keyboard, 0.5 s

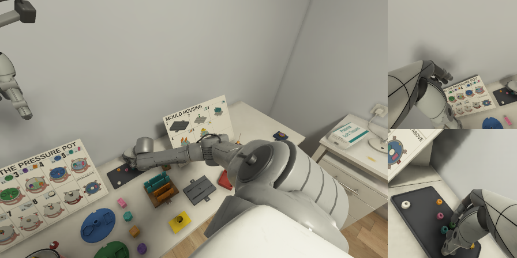R -331 769 568, -4 100 3, -88 -5 47, 9, tips 17 33 122, 19 69 124, 7 47 80, -11 43 71. L -371 199 313, 0 100 0, 78 0 -62, 104, tips 9 10 133, 25 -112 135, 6 -113 135, -11 -113 131. Base. Camera 802, 0 66 75, 100 0 0

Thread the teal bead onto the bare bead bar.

R> a1 f11 s2
